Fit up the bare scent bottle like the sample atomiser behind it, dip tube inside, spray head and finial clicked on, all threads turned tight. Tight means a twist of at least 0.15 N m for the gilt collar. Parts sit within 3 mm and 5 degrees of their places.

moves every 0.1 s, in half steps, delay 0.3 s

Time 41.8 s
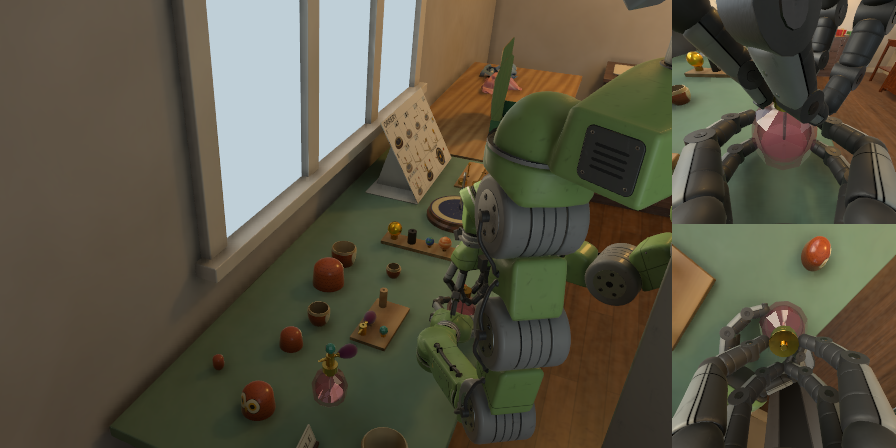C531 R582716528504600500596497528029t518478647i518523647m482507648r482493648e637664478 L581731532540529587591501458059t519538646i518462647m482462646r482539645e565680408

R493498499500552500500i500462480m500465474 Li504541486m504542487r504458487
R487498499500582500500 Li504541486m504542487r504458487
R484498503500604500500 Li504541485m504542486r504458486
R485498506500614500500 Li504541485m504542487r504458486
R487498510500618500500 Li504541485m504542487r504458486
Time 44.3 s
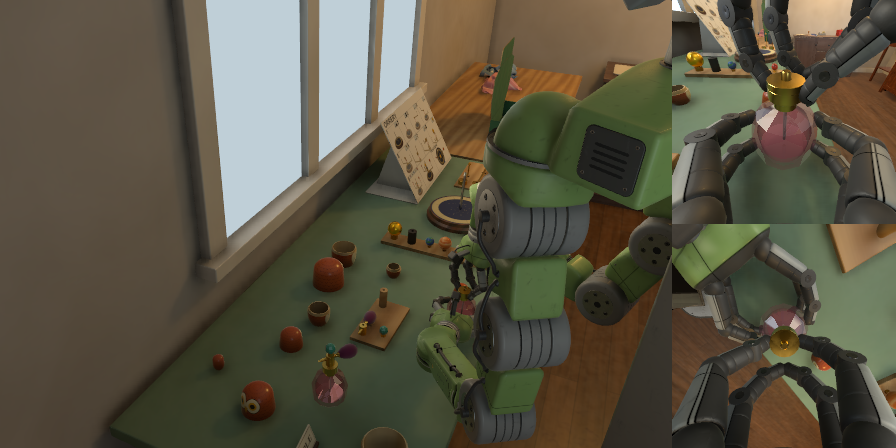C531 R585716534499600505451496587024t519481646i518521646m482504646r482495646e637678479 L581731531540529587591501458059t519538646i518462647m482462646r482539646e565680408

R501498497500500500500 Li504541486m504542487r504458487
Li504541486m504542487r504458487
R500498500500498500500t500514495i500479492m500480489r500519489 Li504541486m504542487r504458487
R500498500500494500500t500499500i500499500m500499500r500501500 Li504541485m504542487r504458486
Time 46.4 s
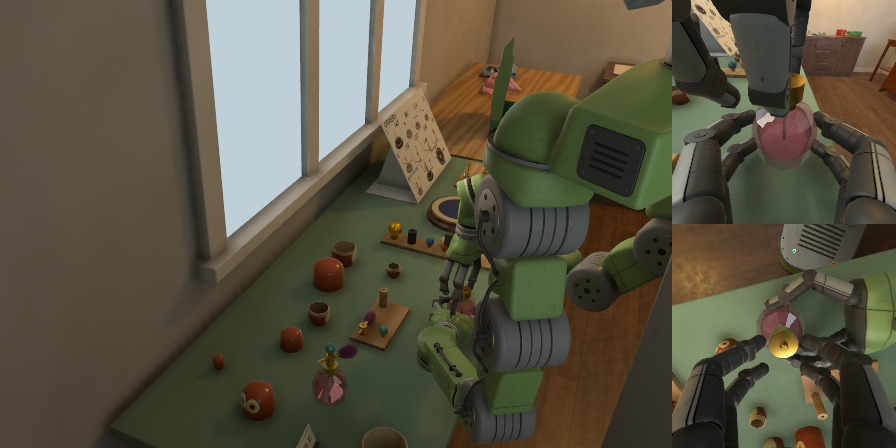C531 R577716535497600497449496414038t519473647i518527647m482527646r482473647e632673484 L581731532540529587591501458059t519538646i518462647m482462646r482539645e565680408

R507498482500384500500 Li505541485m505542487r505458486
R511498484500384500500e510478487 Li505541485m505542487r505458486e500502500
R512500488500384500500 Li505541485m505542487r505458486
R515500489500384500500 Li505541486m505542487r505458487
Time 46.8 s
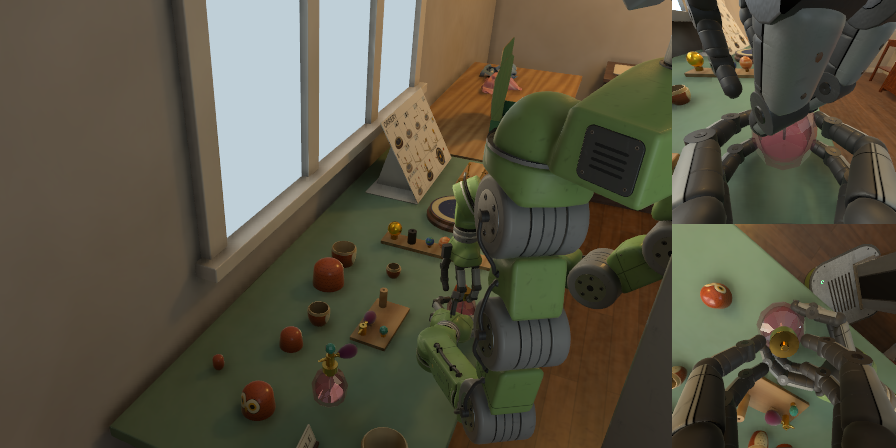C531 R577716531500600496533496406038t519473647i518527647m482527646r482473647e632670482 L581731532540529587591501458059t519538646i518462647m482462646r482539645e565680408

R518500490500384500500 Li505541486m505542487r505458487
R515498495500396500500 Li505541485m505542487r505458486
R513500499500414500500 Li505541485m505542487r505458486
R509500500500442500500 Li505541485m505542487r505458486
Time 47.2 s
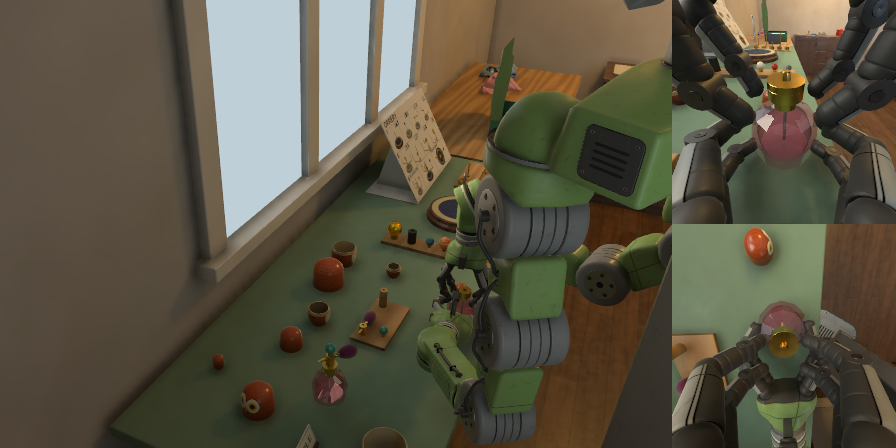C531 R580716528503600497594496466038t519473647i518527647m482527646r482473647e635666480 L581731532540529587591501458059t519538646i518462647m482462646r482539645e565680408

R504500500500474500500 Li505541486m505542487r505458487
Li505541486m505542487r505458487
Li505541485m505542487r505458486
Li505541485m505542487r505458486
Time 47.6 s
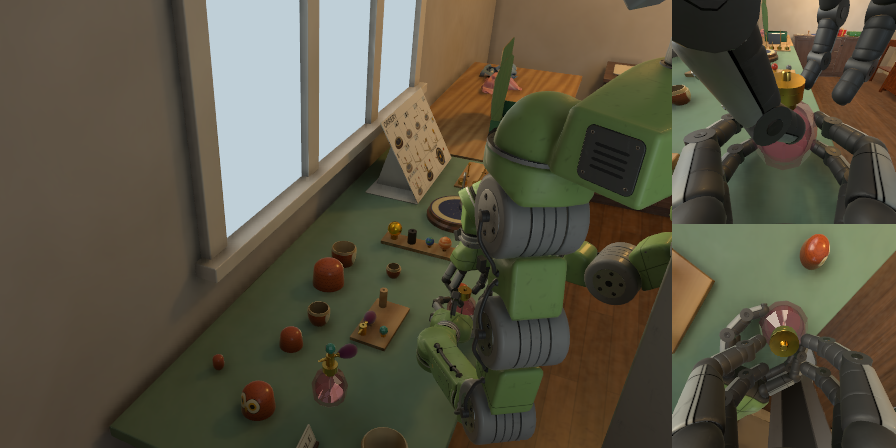C531 R582716528504600500596496529038t519473647i518527647m482527646r482473647e637664478 L581731532540529587591501458059t519538646i518462647m482462646r482539645e565680408

Rt500505500i500494500m500495500r500505500 Li505541485m505542487r505458486
Li505541485m505542487r505458486
Rt500505500i500494499r500505500 Li505541486m505542487r505458487
Rt500505500i500499499m500495500r500505500 Li505541486m505542487r505458487
Rt499500500r500505500 Li505541485m505542487r505458486
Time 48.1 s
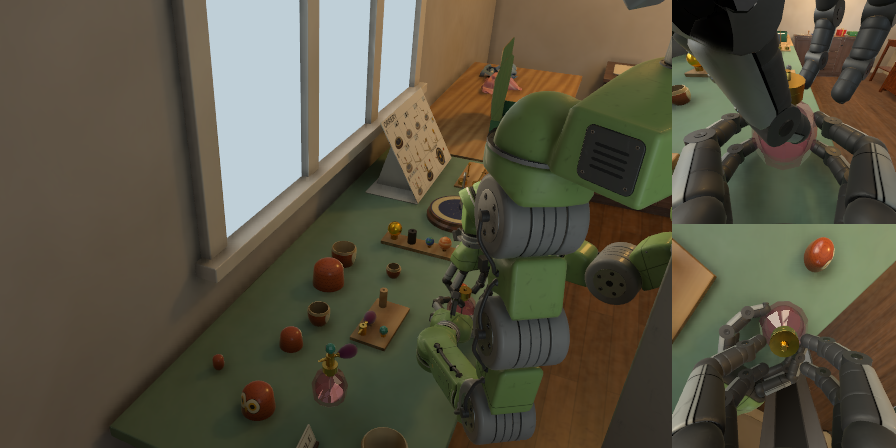C531 R582716528504600500595496531035t519474647i518526647m482526646r482474647e637664478 L581731532540529587591501458059t519538646i518462647m482462646r482539645e565680408

Rm500495500r500505500 Li505541485m505542487r505458486
Rm500495500r500505500 Li505541485m505542487r505458487
Ri500499500m500495500r500505500 Li505541485m505542487r505458487
Rm500495500r500505500 Li505541485m505542487r505458486
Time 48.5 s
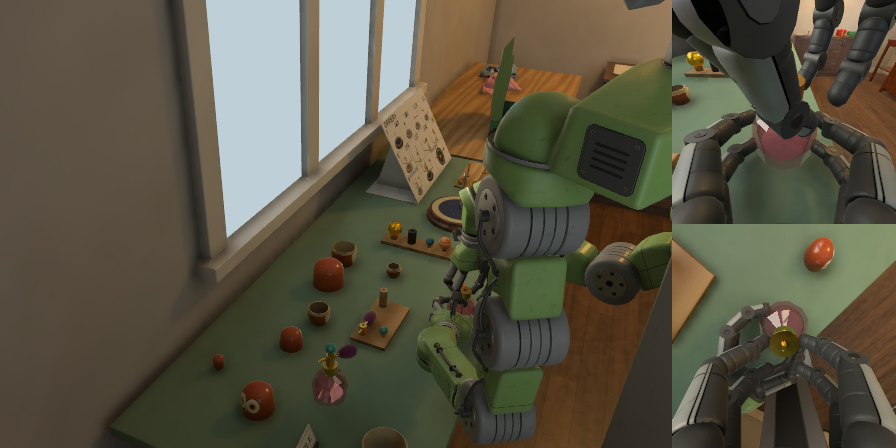C531 R582716528504600500595496531030t519478647i518524647m482520646r482481647e637664478 L581731532540529587591501458059t519538646i518462647m482462646r482539645e565680408

Rm500495500r500505500 Li505541485m505542487r505458486
Rm500495500r500505500 Li505541485m505542487r505458487
Rm500495500r500505500 Li505541485m505542487r505458487
Rm500495500r500506500 Li505541485m505542487r505458487
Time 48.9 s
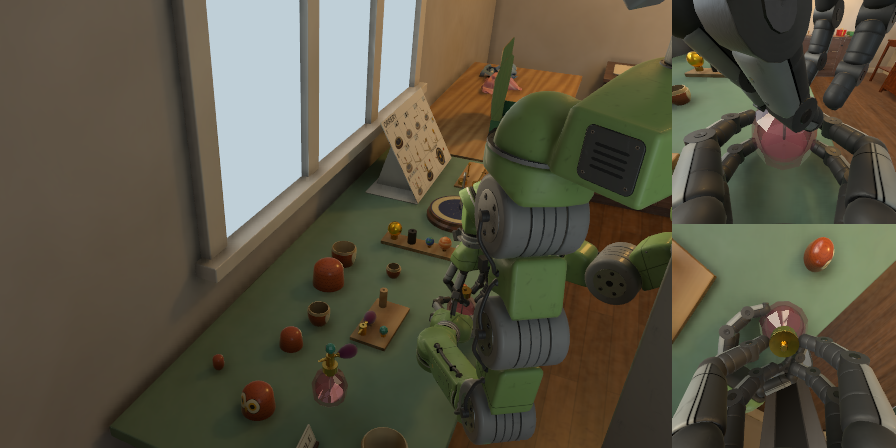C531 R582716528504600500595496531031t518477647i518524647m482514646r482486647e637664478 L581731531540529587591501458059t519538646i518462647m482462646r482539645e565680408

Rm500495500r500505500 Li505541485m505542487r505458486
Rt500505498i500493498m500494497r500506497 Li505541485m505542487r505458486
Rt500516494i500477492m500480489r500520488 Li505541485m505542487r505458487
Rt500525489i500464483m500468479r500532478 Li505541485m505542487r505458487
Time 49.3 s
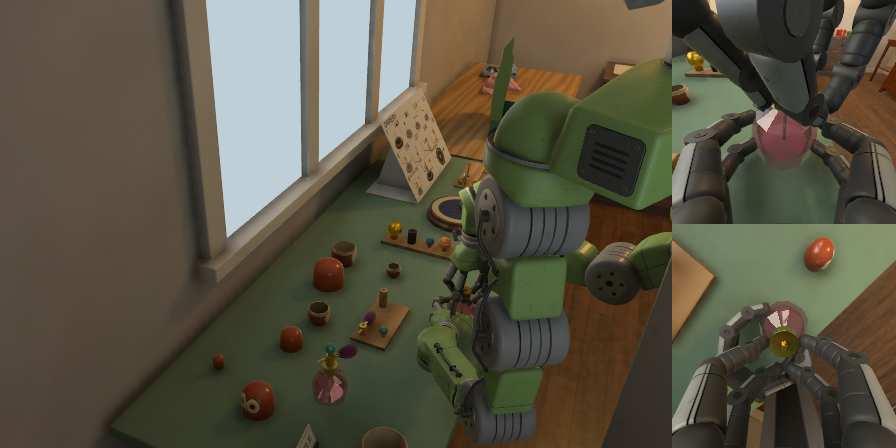C531 R582716528504600500595496531031t518477647i518524647m482508647r482492647e637664478 L581731531540529587591501458059t519538646i518462647m482462646r482539646e565680408

Rt500528487i500461479m500465475r500535474 Li505541485m505542487r505458487
R499498498501518502500 Li505541485m505542487r505458487
R493498499501550502500 Li505541485m505542487r505458486
R488498498500582500500t501527487 Li505541485m505542487r505458486
